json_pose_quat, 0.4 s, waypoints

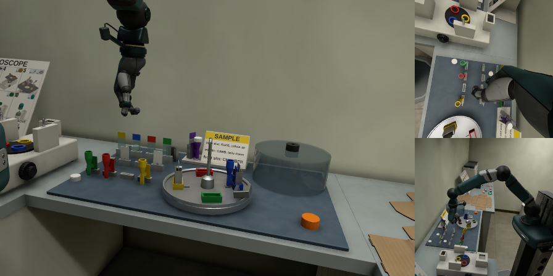R 560 -173 171, -51 -33 -79, 65 45 -61, 0, tips 37 51 118, 20 42 64, 5 44 116. Base. Camera -186 -270 313, 96 -12 -26, -10 -99 7
{"arm": {"position": [0.560, -0.173, 0.171], "rotation": [0.158, -0.444, -0.836, 0.282], "gripper": 0.000, "thumb": [0.037, 0.051, 0.118], "index": [0.020, 0.042, 0.064], "middle": [0.005, 0.044, 0.116]}, "base": [0.000, 0.000, 0.000]}

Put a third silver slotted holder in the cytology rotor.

{"arm": {"position": [0.605, -0.134, 0.131], "rotation": [0.078, -0.232, -0.920, 0.307], "thumb": [0.036, 0.051, 0.117], "index": [0.021, 0.042, 0.064]}}
